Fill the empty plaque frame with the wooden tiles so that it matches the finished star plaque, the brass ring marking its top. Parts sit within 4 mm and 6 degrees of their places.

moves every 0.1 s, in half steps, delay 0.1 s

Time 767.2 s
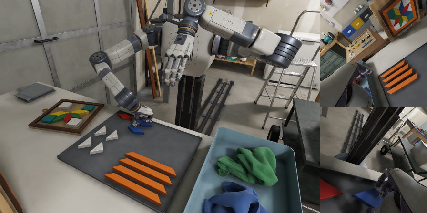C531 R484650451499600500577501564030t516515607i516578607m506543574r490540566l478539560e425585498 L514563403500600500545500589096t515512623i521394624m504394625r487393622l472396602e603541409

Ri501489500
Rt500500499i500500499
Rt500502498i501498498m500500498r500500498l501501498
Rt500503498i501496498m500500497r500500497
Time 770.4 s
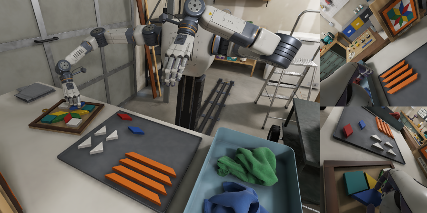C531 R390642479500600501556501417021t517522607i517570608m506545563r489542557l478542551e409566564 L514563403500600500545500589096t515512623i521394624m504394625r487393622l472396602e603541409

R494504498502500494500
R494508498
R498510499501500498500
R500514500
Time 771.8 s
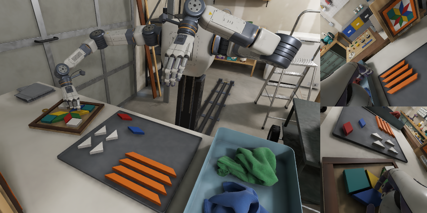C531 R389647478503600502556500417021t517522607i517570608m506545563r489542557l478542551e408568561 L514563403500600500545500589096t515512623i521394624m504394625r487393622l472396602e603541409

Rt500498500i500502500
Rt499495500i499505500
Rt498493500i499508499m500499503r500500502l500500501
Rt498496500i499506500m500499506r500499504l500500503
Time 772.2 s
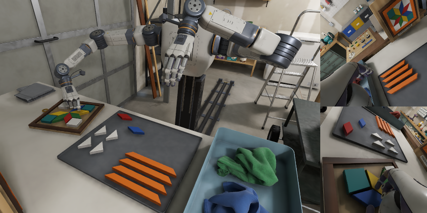C531 R389647478503600502556500417026t517519607i516573608m506545563r489542557l478542551e408568561 L514563403500600500545500589096t515512623i521394624m504394625r487393622l472396602e603541409

Rt500498500l500499503
Rm500500506r501497504l501498505
R500496500m500500506r501498504l501499503
R500486500l501500503
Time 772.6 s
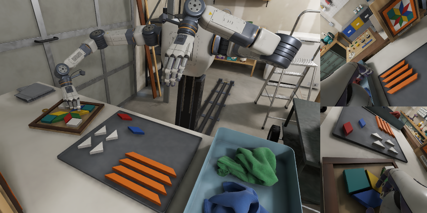C531 R389647478503600502556500417030t516515607i516578608m506544570r490540562l478540556e408568561 L514563403500600500545500589096t515512623i521394624m504394625r487393622l472396602e603541409

R507480498r500500502l500500502
R516476495500504500500m500500501r500500502
R536478493500510500500
R559484490500518500500r500501502l501499501
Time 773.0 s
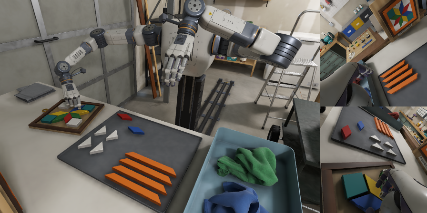C531 R391643478503600502554500416030t516515607i516578608m506544574r490539565l478540558e409567562 L514563403500600500545500589096t515512623i521394624m504394625r487393622l472396602e603541409

R582490485499524502500l501499501
R598494482499528502500
R606498481499530502500
R606500481500532500500
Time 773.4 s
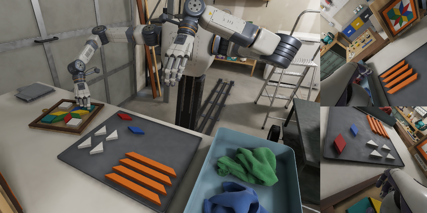C531 R409641474502600501538501408030t516515607i516578608m506543574r491540566l479539559e410563569 L514563403500600500545500589096t515512623i521394624m504394625r487393622l472396602e603541409

R609500481500532500500
R603500481500530500500t499500500
R602500480498528499500
R600504482499530502500
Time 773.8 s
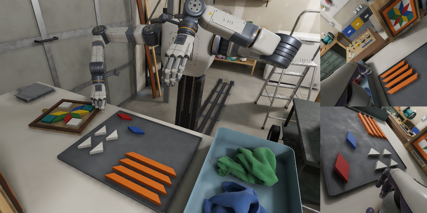C531 R432641470501600501517501401030t516515607i516578608m506543574r491540566l479539559e410564569 L514563403500600500545500589096t515512623i521394624m504394625r487393622l472396602e603541409

R599508480499530502500e492536448
R590512482499528502500e493542441
R573516484499524502500
R551520489500518500500
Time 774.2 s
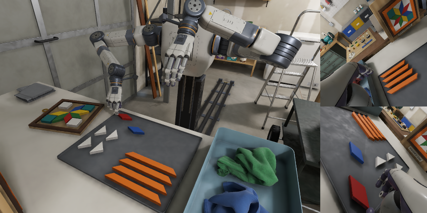C531 R452643466500600500497500400030t516515607i516578608m506543574r491540566l479539559e409571560 L514563403500600500545500589096t515512623i521394624m504394625r487393622l472396602e603541409

R531518493500510500500
hold
hold
hold
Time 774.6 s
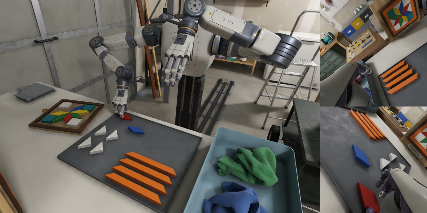C531 R457645465500600500490500400030t516515607i516578608m506543574r491540566l479539559e409577553 L514563403500600500545500589096t515512623i521394624m504394625r487393622l472396602e603541409

R500500500
R500504500
R500516500
R500524500
R500522500
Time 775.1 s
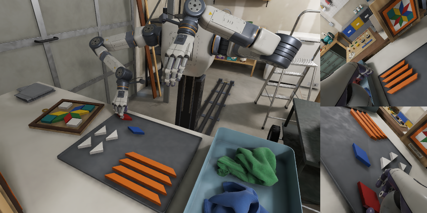C531 R457648465500600500490500400030t516515607i516578608m506543574r491540566l479539559e409578553 L514563403500600500545500589096t515512623i521394624m504394625r487393622l472396602e603541409

R500516500
hold
hold
hold
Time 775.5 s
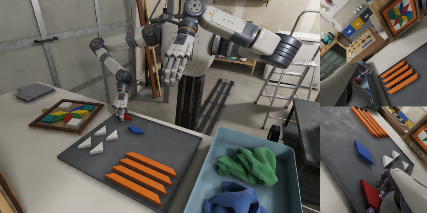C531 R457650465500600500491500400030t516515607i516578608m506543574r491540566l479539559e409579553 L514563403500600500545500589096t515512623i521394624m504394625r487393622l472396602e603541409

Rt501509499i501491500
Rt502512499i502489500
Ri502488500
Rt501503500i500499499
Rt499500499i500496498m500500499r500500499
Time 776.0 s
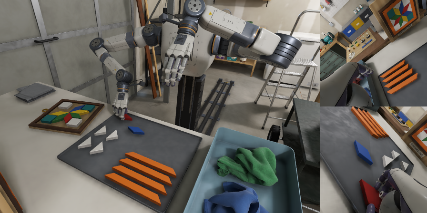C531 R457650465500600500491500400020t517522607i517571609m506543574r491540566l479539559e409579553 L514563403500600500545500589096t515512623i521394624m504394625r487393622l472396602e603541409

Rt499501498i500495497m500500497r500500497l500501498
R500498500t500502498i501494498l500500498
R500490500t501504499m500500497r500500497l500500498
R494476501500502500500t500505499i501494499m500500497r499500497l500500498
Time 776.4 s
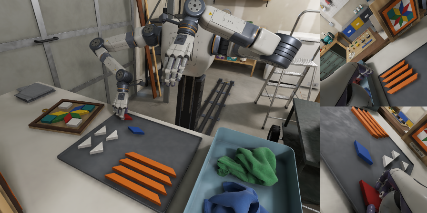C531 R457650465500600500491500400020t517521607i517570608m506544571r491540564l479539558e409579553 L514563403500600500545500589096t515512623i521394624m504394625r487393622l472396602e603541409

R486460502500504500500t500505498i501493498l500501498
R468454505500510500500t500506498i501492498m500500498r500501498
R446462511500518500500t500507497i501491497m500500498r500501498l500501498
R425474515500524500500
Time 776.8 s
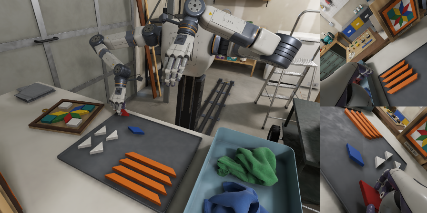C531 R453642466500600500485500401020t517522607i517570608m506544568r490541561l478540555e409575556 L514563403500600500545500589096t515512623i521394624m504394625r487393622l472396602e603541409

R407486519500530500500t500509497i502490496m500501498r500501498l500501498
R397492519500532500500
R396498520500534500500t500510496i502488495m500501498r500501498l501500498
R396498520500534500500
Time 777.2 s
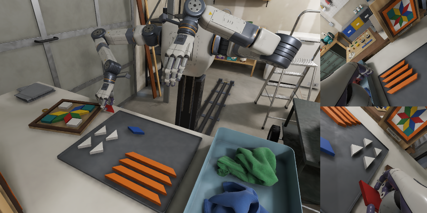C531 R433639470500600500464500407021t517522607i517570608m506545566r490542559l478541553e409568566 L514563403500600500545500589096t515512623i521394624m504394625r487393622l472396602e603541409

R394500522500534500500
R396500520500534500500t500512496i502487494m500500498r500501498l500501499
R396500520502534501500
R394500522502534501500
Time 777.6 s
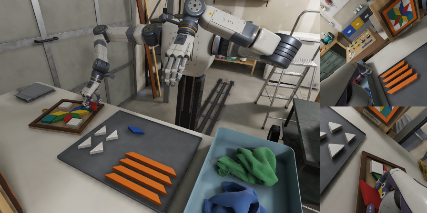C531 R410639475501600500442500419021t517522607i517570608m506545564r490543557l479541552e411563572 L514563403500600500545500589096t515512623i521394624m504394625r487393622l472396602e603541409

R396502520499532502500
R398506520499532502500
R410510518500530500500
R428512515500524500500
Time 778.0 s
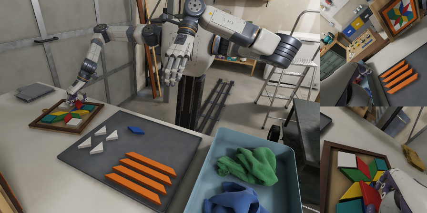C531 R389640479500600500424500435021t517522607i517570608m506545563r490543556l478542551e412562574 L514563403500600500545500589096t515512623i521394624m504394625r487393622l472396602e603541409

R453512509500514503500
R474510505500508503500
R489506501500504500500
R494502501500502500500
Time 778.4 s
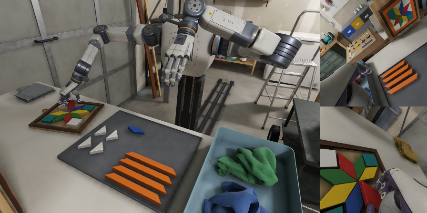C531 R379642481500600500418500443021t517522607i517570608m506545563r490543556l478542551e411563572 L514563403500600500545500589096t515512623i521394624m504394625r487393622l472396602e603541409

hold
R500500500
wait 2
R498502499497500498500
R496506499495502496500
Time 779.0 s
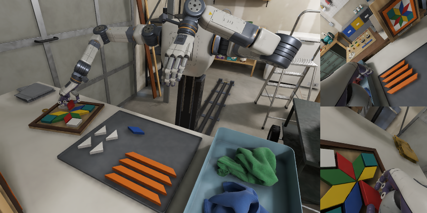C531 R379642481500600500418500443021t517522607i517570608m506545563r490543556l478542551e411563572 L514563403500600500545500589096t515512623i521394624m504394625r487393622l472396602e603541409

R496508499
R498512499
R500520500
R500524500
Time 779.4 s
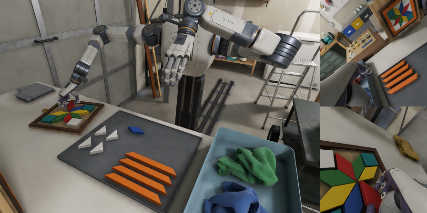C531 R378644481502600498417500444021t517522607i517570608m506545563r490543556l478542551e411563572 L514563403500600500545500589096t515512623i521394624m504394625r487393622l472396602e603541409

R503516500
R504508498
R505502496
hold
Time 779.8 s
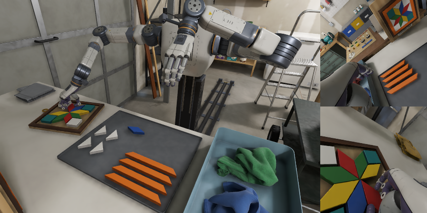C531 R379648481502600498417500444021t517522607i517570608m506545563r490543556l478542551e411565571 L514563403500600500545500589096t515512623i521394624m504394625r487393622l472396602e603541409

R501500498
hold
hold
Rt499506498i501493498
Rt500501500i500499500
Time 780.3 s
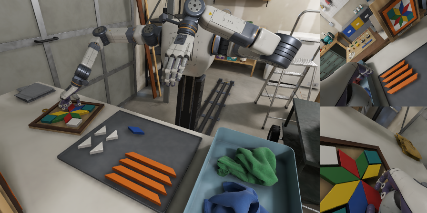C531 R379648480502600498417500444021t517522607i517570608m506545563r490543556l478542551e411565570 L514563403500600500545500589096t515512623i521394624m504394625r487393622l472396602e603541409

Rt500498500i500502500
Rt499495500i499504500
Rt498492501i499509499m500499503r500499502l500499501
Rt499496500i499507499m500499506r500498504l500500503
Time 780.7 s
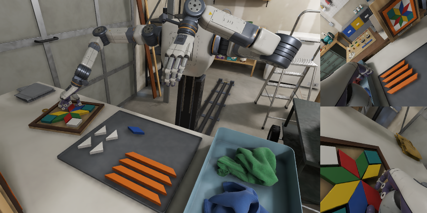C531 R379648480501600498417500444025t516519607i516573609m506545563r490543556l478542551e411565570 L514563403500600500545500589096t515512623i521394624m504394625r487393622l472396602e603541409

Ri500504499r500499503l500499504
Rm500500506r500499507
R500496500m500500505r500499505l501497504
R500488500m500500504r500499505l501498503
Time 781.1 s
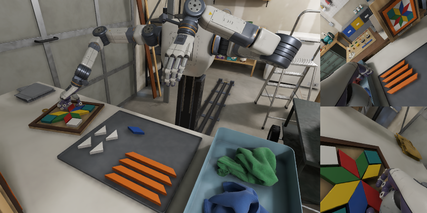C531 R379648480502600498417500444030t516516607i516578607m506544571r490541562l478541555e411565570 L514563403500600500545500589096t515512623i521394624m504394625r487393622l472396602e603541409

R507478498500498500500l501499503
R516472492500496500500m500500501
R535474484500490500500
R557480476500484500500l500500501
